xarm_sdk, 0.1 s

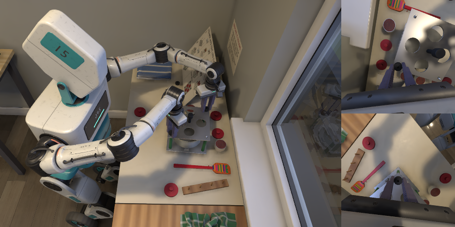R 435 116 152, 0 0 -100, -78 63 0, 28. L 565 309 151, 0 1 -100, -79 -61 0, 28. Base. Camera 558 -571 1172, -12 61 -78, 97 25 5
right.set_servo_cartesian([435.2, 116.2, 152.2, -179.8, 0.1, -128.8])
right.set_gripper_position(185)
left.set_servo_cartesian([565.1, 308.9, 151.3, -180.0, 0.4, -52.6])
left.set_gripper_position(185)
base.move(0.0, 0.0, 0.0)

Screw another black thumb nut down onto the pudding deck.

right.set_servo_cartesian([434.7, 115.4, 152.2, -179.8, 0.1, -157.3])
right.set_gripper_position(0)
left.set_servo_cartesian([566.5, 305.8, 151.4, -180.1, -0.3, -80.6])
left.set_gripper_position(0)
base.move(0.1, 0.1, 0.0)
